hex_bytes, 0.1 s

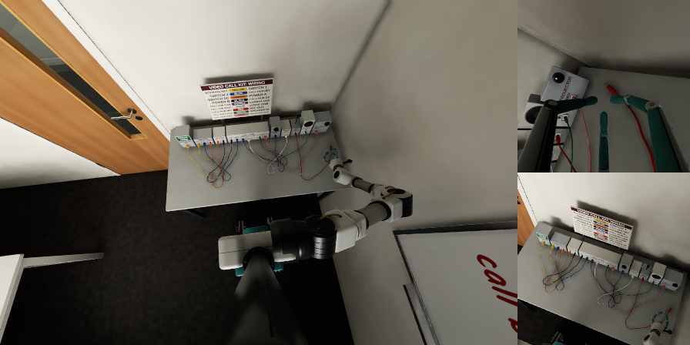R 510 1144 599, 9 53 84, -6 85 -53, 29, tips 0 -21 199, 18 11 199, -18 10 199. Base. Camera 1202, -1 93 36, 100 1 0

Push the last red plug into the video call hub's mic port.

83D82F80E800800800D58800800800800800800800800800800800800
